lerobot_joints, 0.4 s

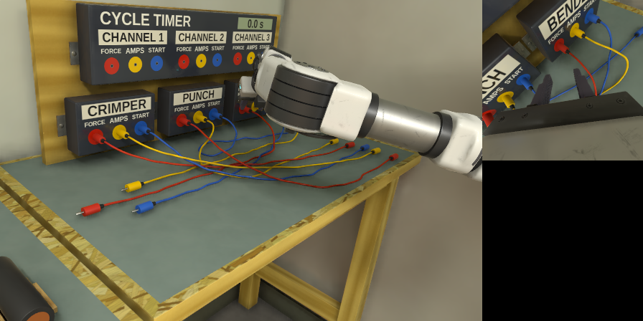R joints -23 100 91 97 99 41 -24, 804 -372 105, 40 -65 -65, -85 -53 0, 42. Torso joints 626. Base. Camera 474 673 378, 29 -88 -38, -93 -35 9
{"j1.pos": -23.4, "j2.pos": 99.9, "j3.pos": 90.8, "j4.pos": 97.3, "j5.pos": 98.6, "j6.pos": 40.9, "j7.pos": -24.2, "grip.pos": 38, "t1.pos": 625.8, "forward.pos": 0.0, "left.pos": 0.0, "turn_left.pos": 0.0}

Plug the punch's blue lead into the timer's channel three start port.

{"j1.pos": -14.3, "j2.pos": 95.2, "j3.pos": 87.3, "j4.pos": 89.2, "j5.pos": 84.8, "j6.pos": 43.4, "j7.pos": -0.1, "grip.pos": 38, "t1.pos": 625.8, "forward.pos": 0.1, "left.pos": 0.0, "turn_left.pos": 0.0}
